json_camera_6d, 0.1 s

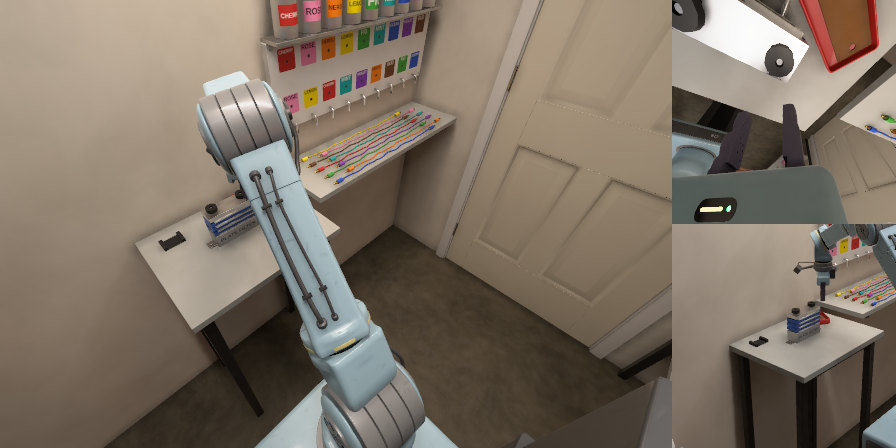R -221 -106 800, -1 72 69, 10 -69 72, 38. Base. Camera 635, 0 -72 -69
{"arm": {"position": [-0.221, -0.106, 0.800], "rotation": [-0.994, -0.077, 0.072, 0.105, -0.689, 0.717], "gripper": 0.038}, "base": [0.000, 0.000, 0.000]}

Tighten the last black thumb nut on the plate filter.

{"arm": {"position": [-0.209, -0.103, 0.792], "rotation": [-0.938, 0.236, -0.255, -0.347, -0.650, 0.676], "gripper": 0.038}, "base": [0.000, 0.000, 0.000]}
